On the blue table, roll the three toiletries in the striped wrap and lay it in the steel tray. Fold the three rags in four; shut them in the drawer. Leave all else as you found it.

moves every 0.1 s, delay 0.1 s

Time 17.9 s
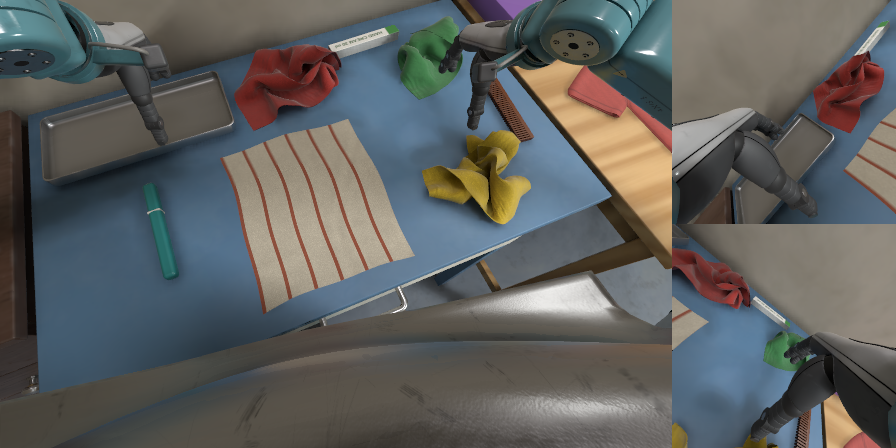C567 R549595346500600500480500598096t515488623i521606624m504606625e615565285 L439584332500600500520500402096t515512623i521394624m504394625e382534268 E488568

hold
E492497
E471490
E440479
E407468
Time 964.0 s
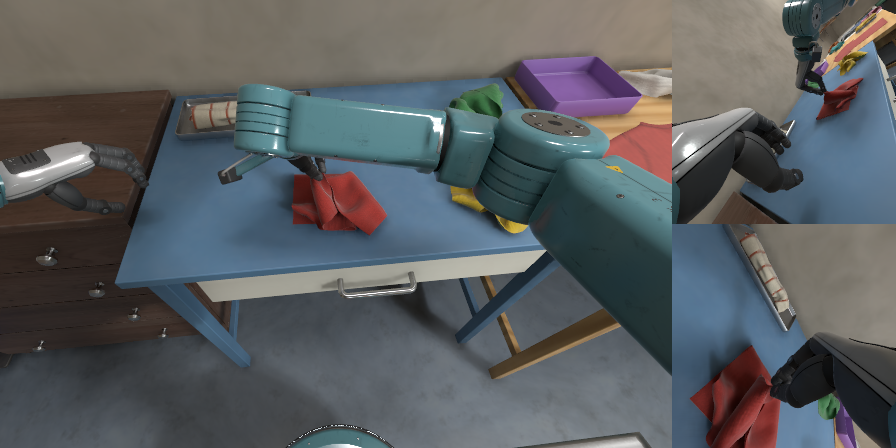C554 R492599353533594507489497599000t514535624i521547624m504546625e551555308 L420591332529591531438542434036t515479624i521428625m504428625e366540238 E494554

R521490501499500507500
R521490501499500508500
R521491502499501508500
R522492502499501507500
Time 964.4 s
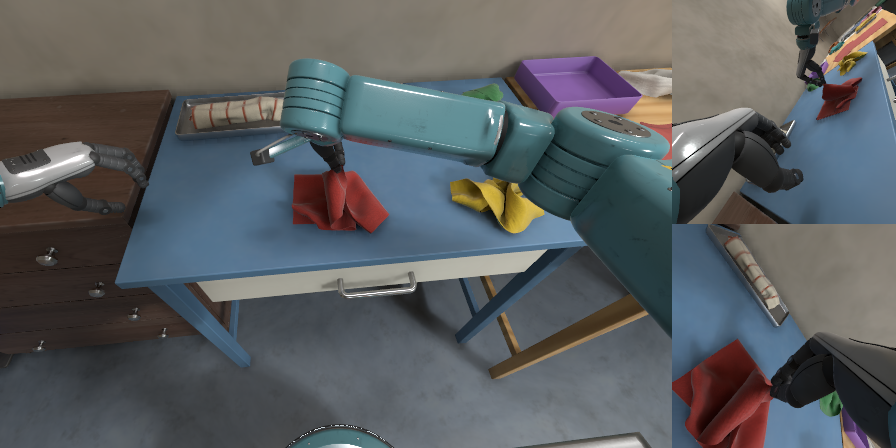C554 R501595354522597506489496599000t514535624i521547624m504546625e564555309 L420591332529591531438542434036t515479624i521428625m504428625e366540238 E494554

R522495502499500506500
R522497501499500506500e529499494
R523499501499500506500e528503492
R524499502499500506500e528507490
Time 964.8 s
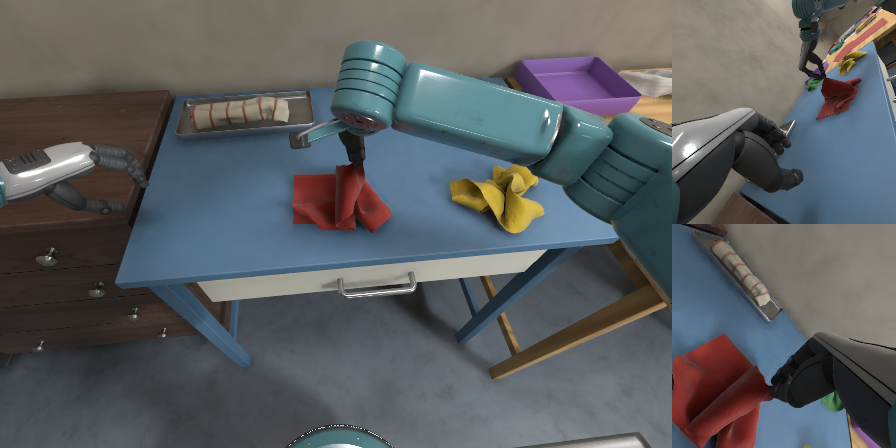C554 R510593354513599505490496599000t514535624i521547624m504546625e576556307 L420591332529591531438542434036t515479624i521428625m504428625e366540238 E494554

R524500502499500506500
R523500502499500506500
R522501502500500506500
R522504501500500505500
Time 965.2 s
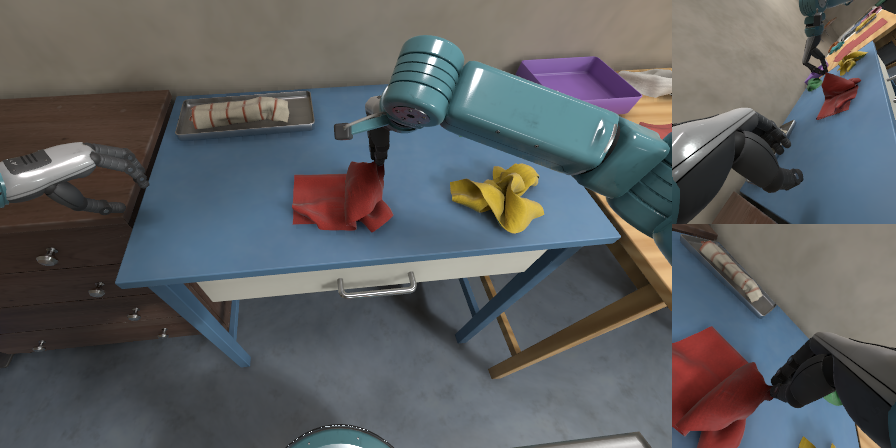C554 R520593355503600504490497599000t513535624i521547624m504546625e588558302 L420591332529591531438542434036t515479624i521428625m504428625e366540238 E494554

R521508501499500504500
R520511501499500504500
R520512501500500503500
R520512501500500503500
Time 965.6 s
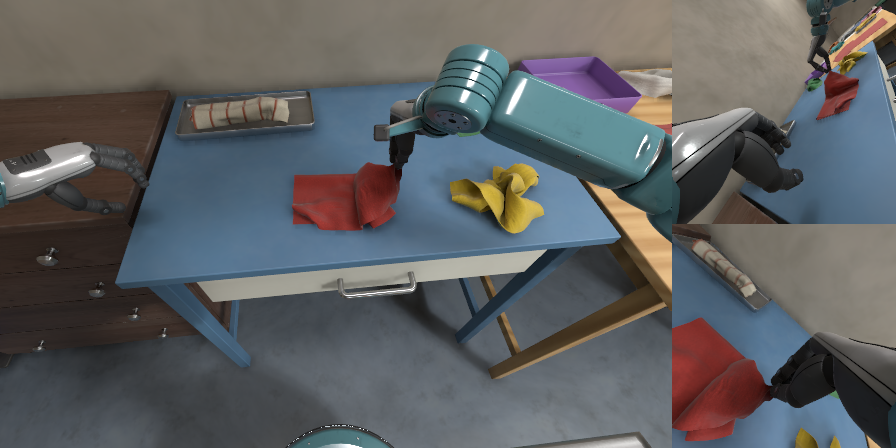C554 R528596356496600503491497600000t513535624i521547624m504546625e597560297 L420591332529591531438542434036t515479624i521428625m504428625e366540238 E494554

R519512501500500504500
R519512501500500504500
R518512501499500503500
R515511501
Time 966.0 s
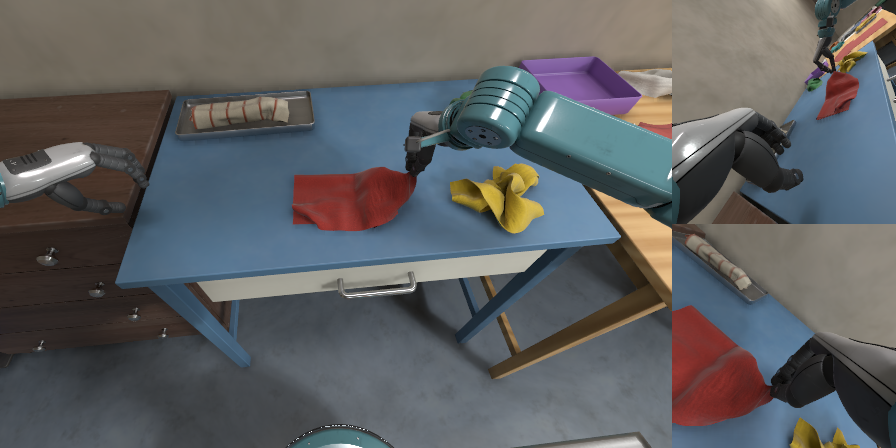C554 R536601356491600503491496599000t513535624i521547624m504546625e605562291 L420591332529591531438542434036t515479624i521428625m504428625e366540238 E494554

R512510501500500501500e509498493
R509510501
R507510500
R506510500
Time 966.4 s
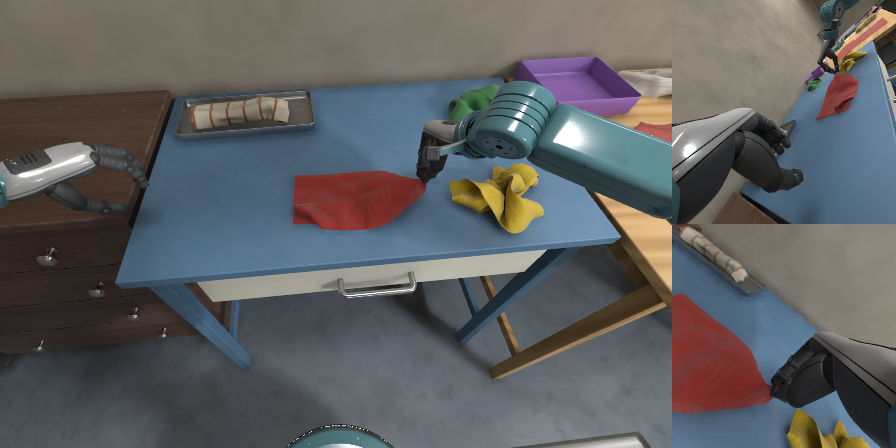C554 R542605356489599503491496600000t513535624i521547624m504546625e609562287 L420591332529591531438542434036t515479624i521428625m504428625e366540238 E494554

R506509500
R507508501
R507509501
R507509501
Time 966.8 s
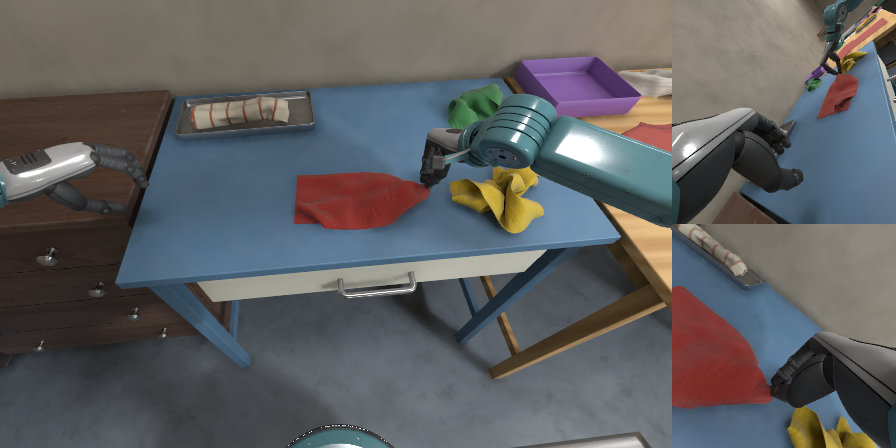C554 R544609356489599502491497600000t513535624i521547624m504546625e610563286 L420591332529591531438542434036t515479624i521428625m504428625e366540238 E494554

R506508500
R504506500
R502504500
hold
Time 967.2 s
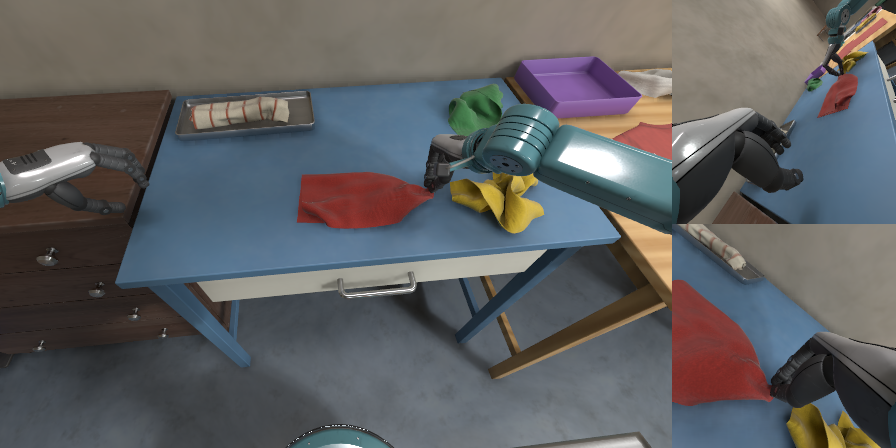C554 R547612357489599503491496600000t513535624i521547624m504546625e611563284 L420591332529591531438542434036t515479624i521428625m504428625e366540238 E494554

hold
hold
L501500500t500499500m500501500
R500497503 L508501500499500501500t500497500i500502500
R500494507501500500500 L516502501498499501500t500493499i500504499m500502499
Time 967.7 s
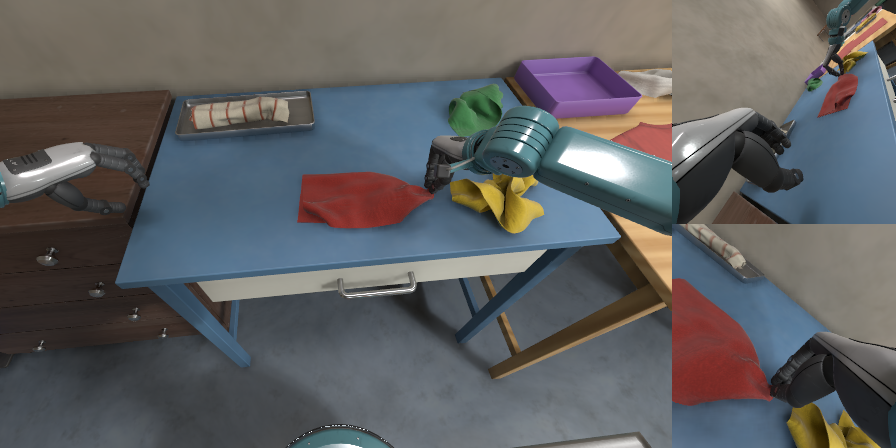C554 R547613357489599503491497600000t513535624i521547624m504546625e611563284 L420591332528591531438542434035t515478624i521428625m504428625e366540238 E494554

R499491512502501500500 L526503502497499502500t500498500i500501500m500501500
R498489515503501500500 L534504502496499504500t500501500e505488523
R499487517503500499500 L537503502496499504500e507484527
R499487517503500499500 L537503502496499504500e510486530
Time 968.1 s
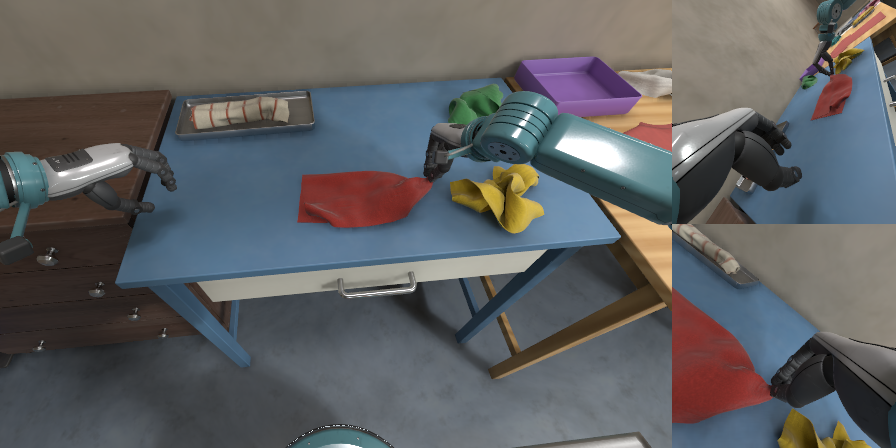C554 R547609362490599506492493599000t513535624i521547624m504546625e610563286 L432593332524593527437536431031t515475624i521429625m504429625e367538244 E494554

R498487517503500499500 L537504501495499503500
R499488517503501499500 L538504502495499503500
R499488517503501500500 L537504502496499504500
R499487517503500500500 L537504502496499504500
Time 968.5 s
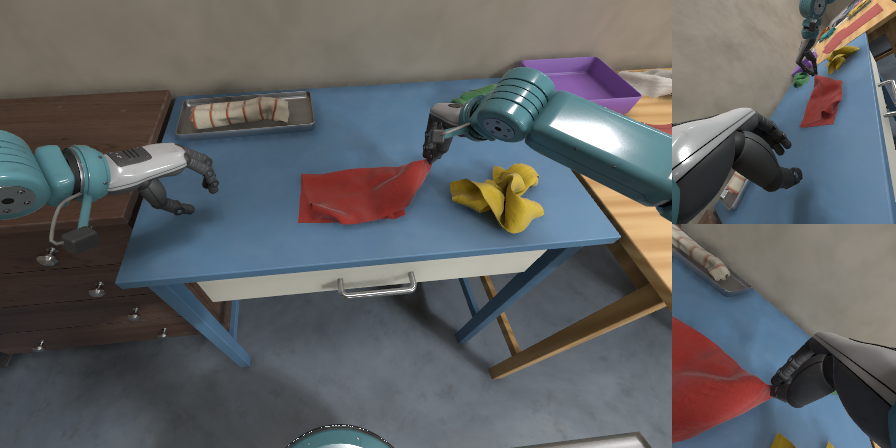C554 R546603369491599510492490599000t513535624i521547624m504546625e606561290 L448595333519596520436528428032t515476624i521429625m504429625e372535257 E494554

R498488518503500499500 L536505503496498503500
R497489520504501499500 L536507505495499504500
R496490523505501498500 L535510508495499505500e527500535
R496490526506500497500 L534513510494499505500
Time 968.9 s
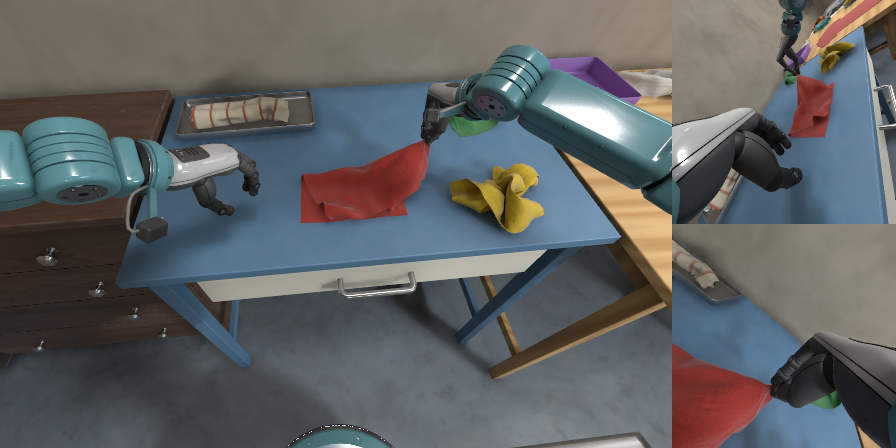C554 R545598378492599515493485599000t513535624i521547624m504546625e603560293 L463597334512598514436519426032t515476624i521429625m504429625e380537270 E494554

R495491528507500497500 L533514512494499505500
R495492527507500497500e484495512 L531514511494499505500
R495493523506500498500 L526512509495499504500
R497495516504500499500 L519508507496500503500
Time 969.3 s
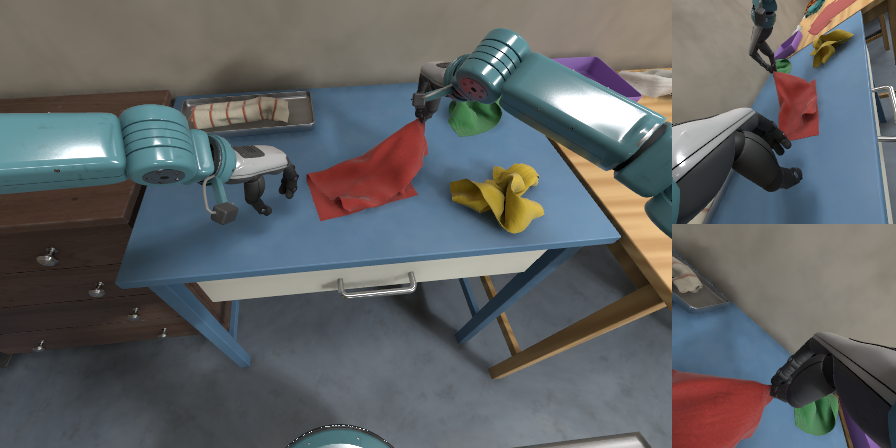C554 R544595390497597523492476597000t513535624i521547624m504546625e595559298 L476603338505600505436507423032t515476624i521429625m504429625e394537284 E494554

R498498508 L510504504498500502500
hold
hold
hold
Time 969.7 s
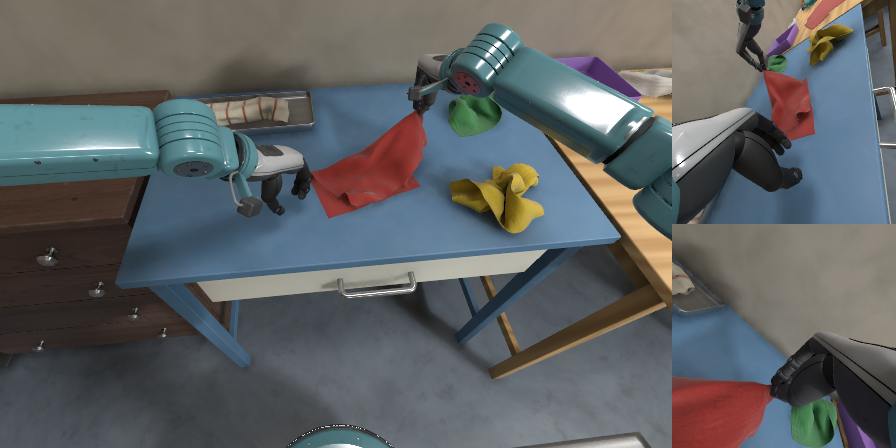C554 R543594393497597526491474596000t513535624i521547624m504546625e593558300 L480605339502600502436503423032t515476624i521429625m504429625e400538288 E494554

R500500500
hold
L501501501500498500500t500498500i500502500m500501500
L504501502500495500500t501494499i500504499m500502499
L507502504500491500500t500500501i500501500m500501500
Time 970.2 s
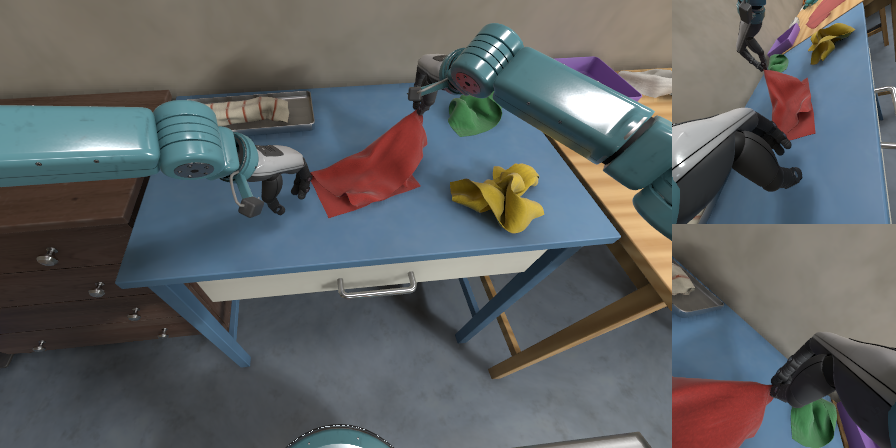C554 R543594393497597526491474596000t513535624i521547624m504546625e593558300 L480605340502600503438503422030t515475624i521430625m504430625e400538288 E494554

L511503507500487500500t500502500
L513504508500484500500e519506510
L514504508500484500500t500501500i500499500e520505510
L513504507501484500500e521506509
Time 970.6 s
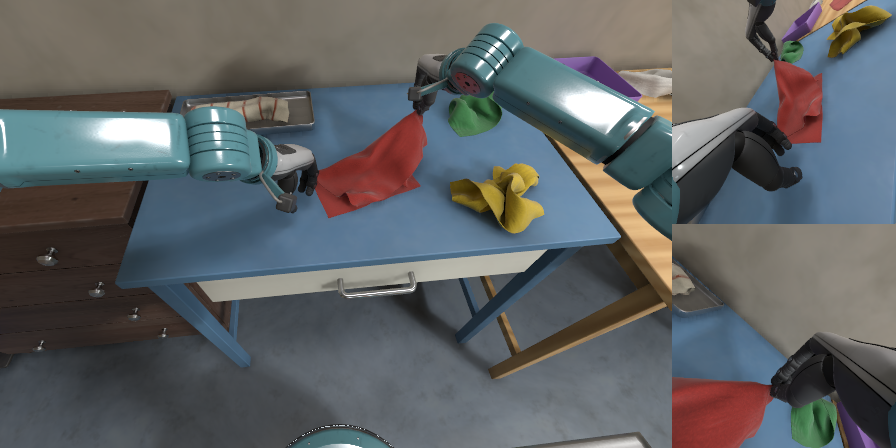C554 R543594393497597526491474596000t513535624i521547624m504546625e593558300 L485606343502600503454503411030t515476624i521431625m504431625e406541291 E494554

L513504508501484500500
L513504508500484500500
L513505508500484500500
L513505507500484500500
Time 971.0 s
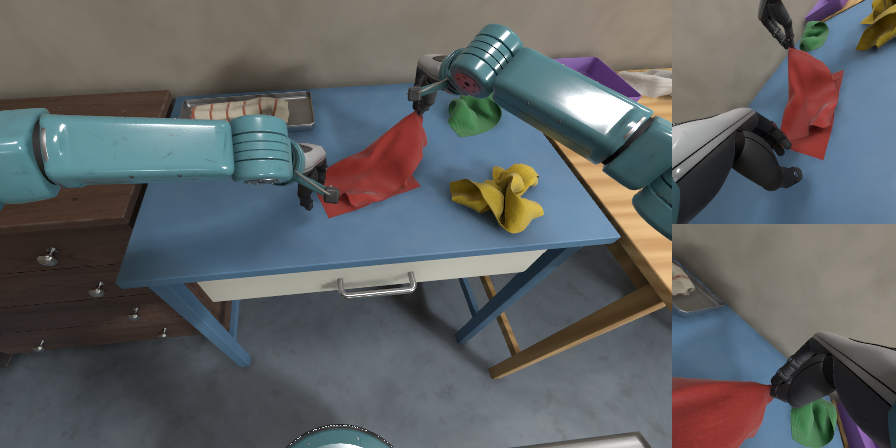C554 R543594393497597526491474596000t513535624i521547624m504546625e593558300 L490608346501600503476503403030t515476624i521430625m504431625e415544295 E494554

L513504507501484500500
L511506506500486500500
L508508505500490500500
L504511503500494500500
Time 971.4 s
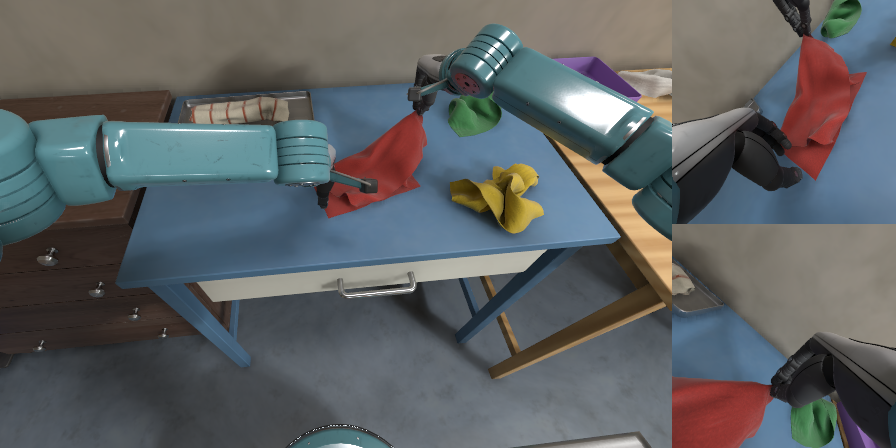C554 R543594393497597526491474596000t513535624i521547624m504546625e593558300 L495611349500600503498503400030t515476624i521430625m504431625e426547298 E494554

L502512502501495500500
L502511501500496500500e508504501
L502509501
L501506500500499500500
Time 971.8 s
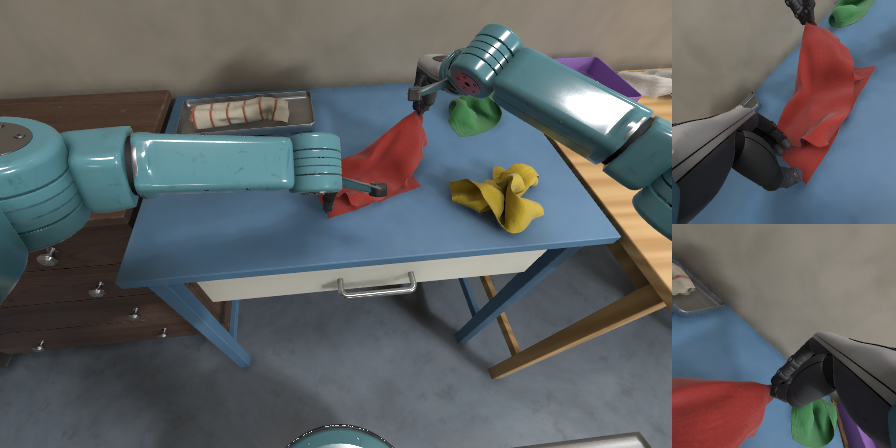C554 R543594393497597526491474596000t513535624i521547624m504546625e593558300 L496615349500600503505503400030t515476624i521430625m504431625e430550298 E494554

hold
hold
hold
Lt500497500i500502500m500503500
L500501501t500495500i500504500m500505500
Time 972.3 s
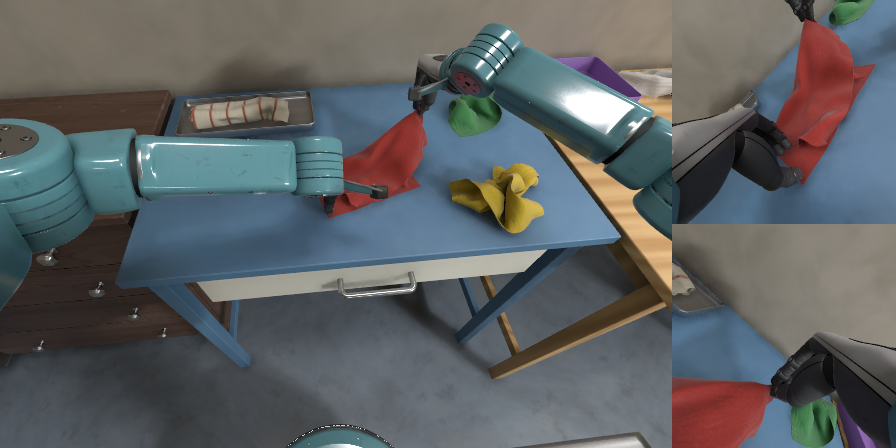C554 R543594393497597526491474596000t513535624i521547624m504546625e593558300 L497616349500600503505503400030t515476624i521430625m504431625e431550298 E494554

L500502501i500504500m500505500
L500503501t500496500i500504500m500505500
Lt500496500i500505500m500505500
Lt500496500m500505500
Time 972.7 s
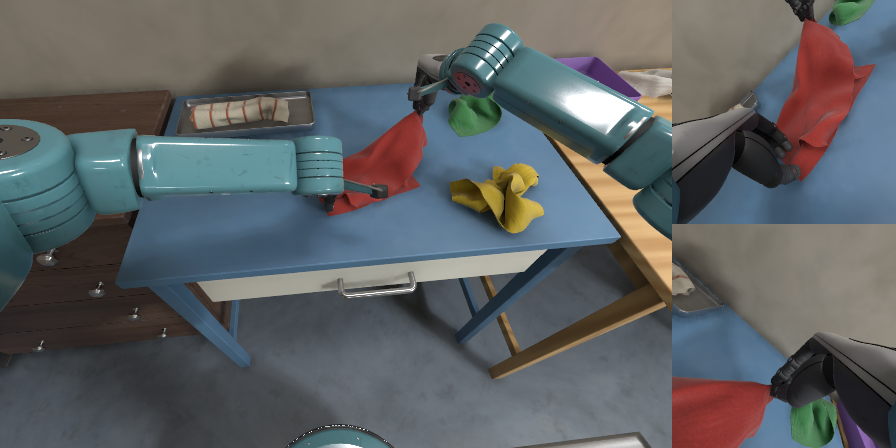C554 R543594393497597526491474596000t513535624i521547624m504546625e593558300 L497616350500600503505503400020t515471624i521435625m504437625e431551298 E494554

Lt500496500i500505500m500505500
Lt500495500i500505500m500505500
L500504500t500495500i500505500m500505500
Lt500495500i500506500m500505500
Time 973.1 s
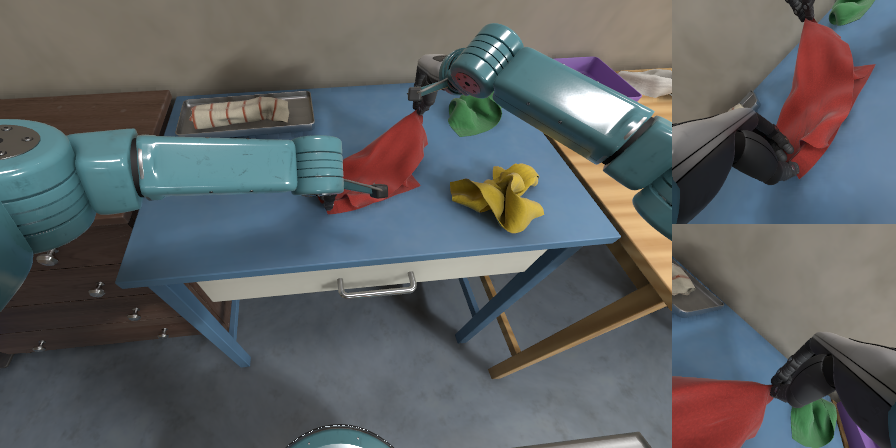C554 R543594393497597526491474596000t513535624i521547624m504546625e593558300 L497616350500600504505504400010t515467625i521440626m504443626e431551298 E494554

Lt500495500i500506500m500505500
L499503499t500495500i500506500m500506500
Lt500495500i500507499m500506500
L499504499t500494499i500508498m500505499
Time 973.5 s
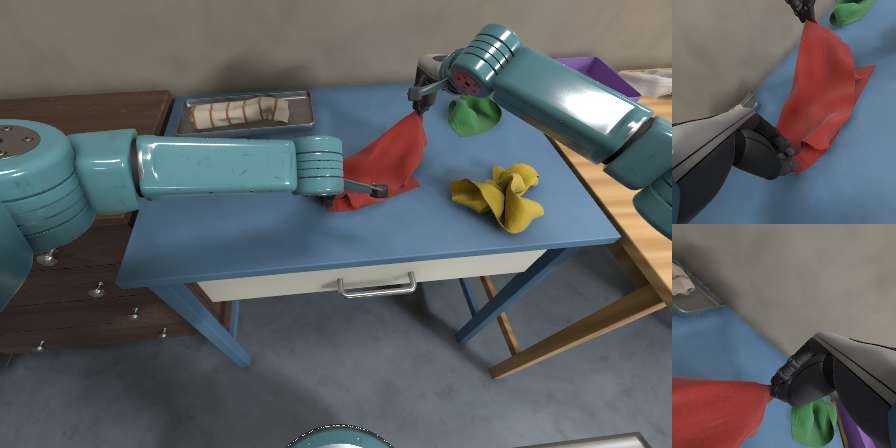C554 R543594393497597526491474596000t513535624i521547624m504546625e593558300 L497616350500600504505504400000t515462625i521445626m504449626e431551298 E494554

Lt500495499i500504499m500502499
Lt501489497i499507498m500504498
L500504499t501484495i498511496m500506497
Lt502481493i498513495m500507496
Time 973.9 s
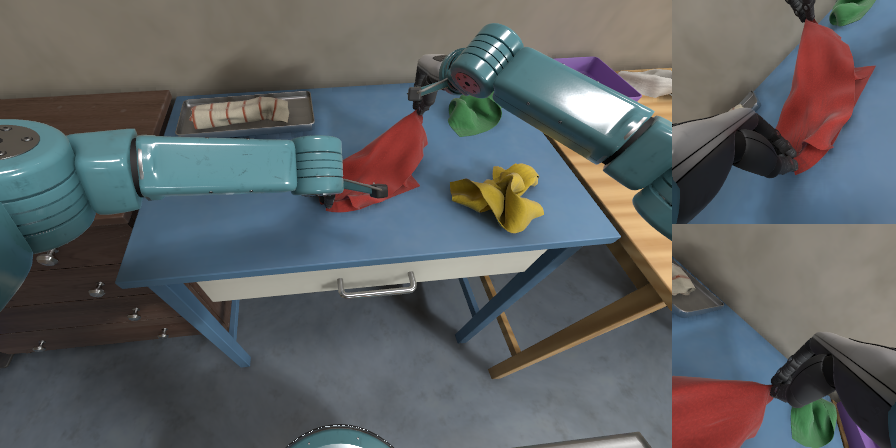C554 R543594393497597526491474596000t513535624i521547624m504546625e593558300 L497616350500600504505504400000t515462625i521447626m504450626e431551298 E494554

hold
Lm501507497
L499503500
hold
L499504501
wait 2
L499503501
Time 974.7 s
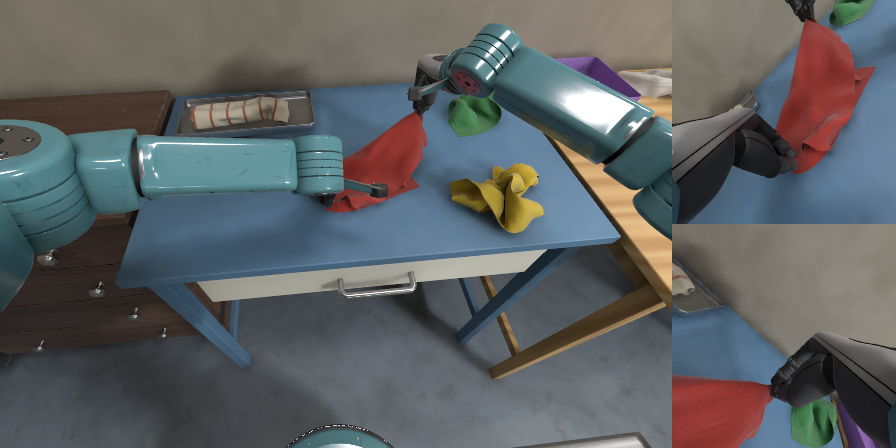C554 R543593393497597526491474596000t513535624i521547624m504546625e593558300 L497616350500600504505504400000t515462625i520448626m504452625e431551298 E494554

hold
L499504502
hold
L499503501
hold
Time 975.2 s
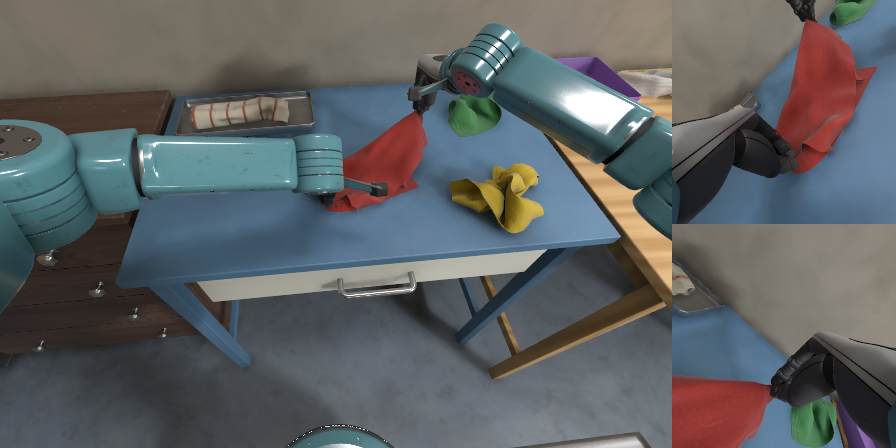C554 R543594393497597526491474596000t513535624i521547624m504546625e593558300 L497616351500600504505504400000t515462625i520448626m504452625e431551298 E494554

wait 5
R501498500501500500500t503513496i500494497m500500499 L498499501
R502496499502500500500t502501499i501508501m500512501 L497495501501500501500
R503494498503500500500t502487500i500522502m500527502 L497488502502501501500
R503492498505500500500t501482500i501529501m500526500 L497482502502502500500
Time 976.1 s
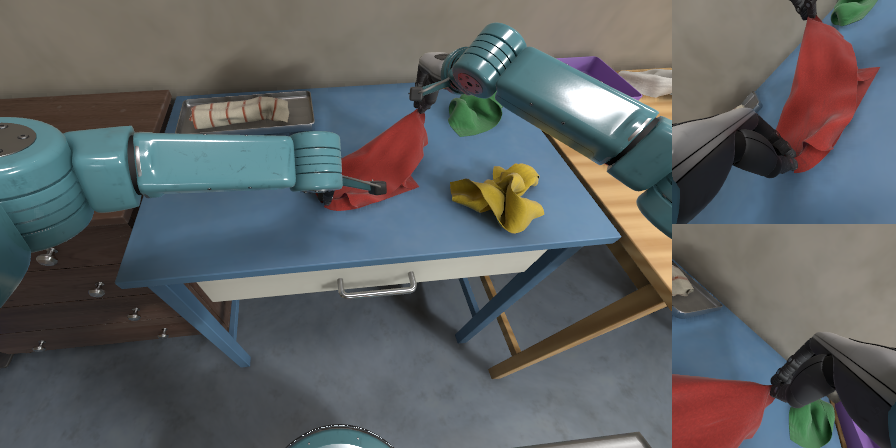C554 R543592393497596528491472596001t514535624i521549625m504553625e594558300 L496615351499600504505504400000t515461625i520448626m504452625e431550298 E494554

R503490497506500500500i500523499 L496477503502502500500
R502489496506500500500t500492500m500507499 L494474505503502500500
R502486495510499501500 L493468509505502500500e490481500
R500484494514498502500 L493462512507503500500e487478499
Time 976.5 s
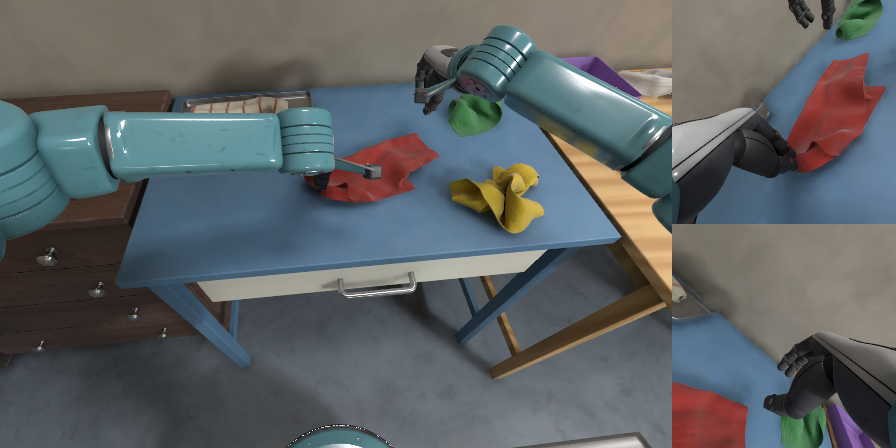C554 R545588392497593536491463593043t515518624i521575625m504576625e597558298 L494604353500600509502509400000t515461625i520448626m504452625e427546298 E494554

R500484493515497503500 L492458514508504500500e487478499
R499483493515497503500 L492457515508504499500e487479498
R499483494516497503500 L491456515508503499500e488480497
R499482493516498503500 L491456515509503500500e489481496
